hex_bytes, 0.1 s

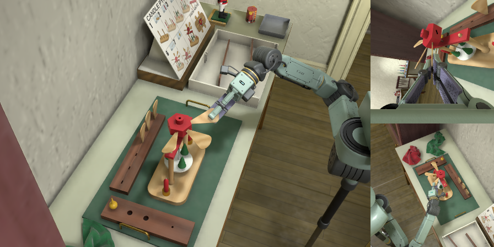R 108 873 815, -68 40 -62, 2 85 52, 2. Base. Camera 1910, 2 75 66, 100 -3 0

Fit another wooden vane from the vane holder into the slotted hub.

7BB7D78367A08D285FFFF800800800
